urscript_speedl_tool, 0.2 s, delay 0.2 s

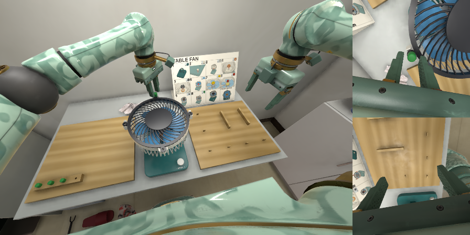R 301 295 322, 0 100 0, 33 0 -94, 92. L -92 328 390, 6 100 -3, -48 0 -88, 28. Base. Camera 1366, 0 79 61, 100 0 0

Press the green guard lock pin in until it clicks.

speedl(in_tool([0.000, 0.000, 0.000, 0.00, 0.00, 0.00]), a=5) # right
rq_move(42) # right
speedl(in_tool([0.001, -0.001, -0.009, 0.00, 0.00, 0.00]), a=5) # left
rq_move(190) # left
set_base([0.000, 0.000, 0.00])
